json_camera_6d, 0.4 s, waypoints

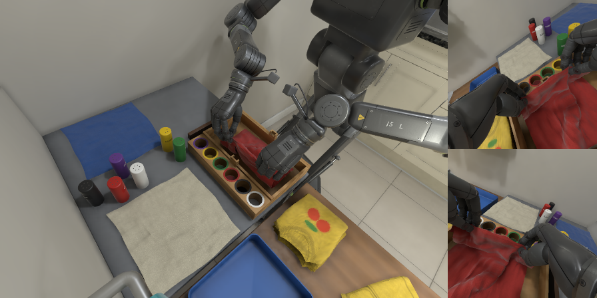R 21 -37 691, 9 83 55, -75 42 -51, 0, tips 14 50 121, 23 57 125, 4 58 125, -13 52 122, -28 54 109. L 113 45 628, -13 47 87, 81 -46 36, 0, tips 18 -49 121, 20 -60 127, 4 -51 124, -12 -48 122, -27 -51 109. Base. Camera 608, 8 -62 -78
{"right": {"position": [0.021, -0.037, 0.691], "rotation": [0.659, 0.368, -0.656, -0.747, 0.420, -0.515], "gripper": 0.000, "thumb": [0.014, 0.050, 0.121], "index": [0.023, 0.057, 0.125], "middle": [0.004, 0.058, 0.125], "ring": [-0.013, 0.052, 0.122], "little": [-0.028, 0.054, 0.109]}, "left": {"position": [0.113, 0.045, 0.628], "rotation": [-0.574, -0.754, 0.318, 0.809, -0.462, 0.365], "gripper": 0.000, "thumb": [0.018, -0.049, 0.121], "index": [0.020, -0.060, 0.127], "middle": [0.004, -0.051, 0.124], "ring": [-0.012, -0.048, 0.122], "little": [-0.027, -0.051, 0.109]}, "base": [0.000, 0.000, 0.000]}

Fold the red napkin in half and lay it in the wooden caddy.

{"right": {"position": [0.038, -0.045, 0.706], "rotation": [0.658, 0.369, -0.656, -0.748, 0.421, -0.514], "gripper": 0.000, "thumb": [0.019, 0.070, 0.109], "index": [0.020, 0.039, 0.117], "middle": [0.005, 0.048, 0.121], "ring": [-0.013, 0.052, 0.122], "little": [-0.028, 0.054, 0.109]}, "left": {"position": [0.130, 0.038, 0.643], "rotation": [-0.575, -0.754, 0.318, 0.808, -0.463, 0.364], "gripper": 0.000, "thumb": [0.019, -0.071, 0.109], "index": [0.020, -0.036, 0.117], "middle": [0.005, -0.046, 0.121], "ring": [-0.012, -0.048, 0.122], "little": [-0.027, -0.051, 0.109]}, "base": [0.000, 0.000, 0.000]}
